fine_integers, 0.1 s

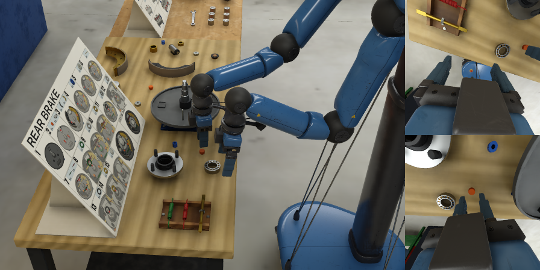R 570 62 922, 0 -1 -100, 18 -98 1, 32. L 501 253 996, 14 1 -99, 8 -100 0, 94. Base. Camera 560 1415 2038, 1 -78 -63, -100 0 -1
57013,6243,92195,31197,2866,-3,3165,50100,25290,99609,-31230,-1300,-2225,9400,0,0,0

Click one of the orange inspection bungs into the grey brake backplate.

57189,6479,91160,31283,2874,-25,3165,50085,25235,99649,-31232,-1301,-2221,9400,0,-4,0
